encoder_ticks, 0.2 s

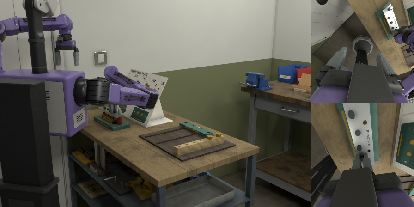R joints 69 35 114 96 -59 -129 55, 521 -135 91, 0 1 -100, 73 -68 0, 11. L joints 151 20 54 86 1 -110 83, 461 90 361, 0 0 -100, 0 -100 0, 94. Torso joints 751. Base. Camera -1212 -800 621, 94 23 -26, 23 -97 -1
2838,2446,3350,3139,1373,580,2670,11,3764,2279,2662,3032,2056,794,2993,94,751,0,0,2048

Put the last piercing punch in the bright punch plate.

2838,2448,3350,3141,1374,580,2671,51,3764,2279,2662,3032,2056,794,2993,94,751,0,0,2048
